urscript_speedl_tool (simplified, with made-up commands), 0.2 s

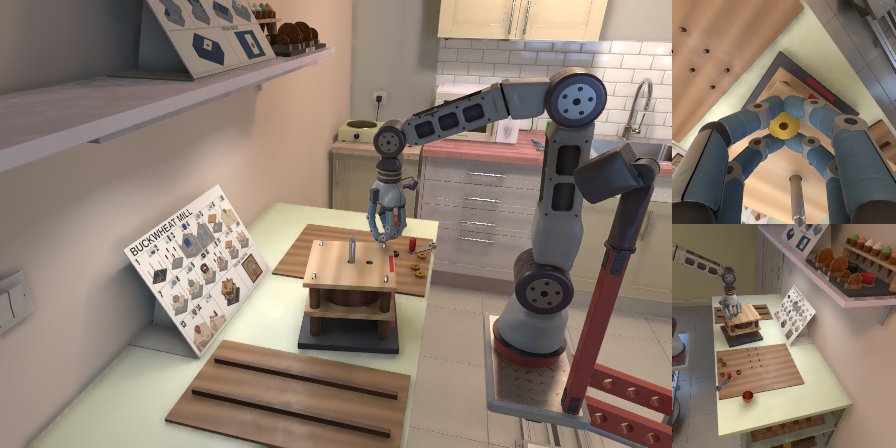R 133 530 1054, 0 100 0, 55 0 -83, 0, tips 19 -7 145, 18 7 146, -18 6 145, -18 -6 145. Base. Camera 746, 1 43 90, 100 -1 0

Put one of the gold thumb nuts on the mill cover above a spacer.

speedl(in_tool([0.000, 0.000, 0.024, 0.00, 0.00, 0.00]), a=5)
rq_move(254)
set_thumb([0.000, 0.000, 0.000])
set_index([0.000, 0.000, 0.000])
set_middle([0.000, 0.000, 0.000])
set_ring([0.000, 0.000, 0.000])
set_base([0.000, 0.000, 0.00])
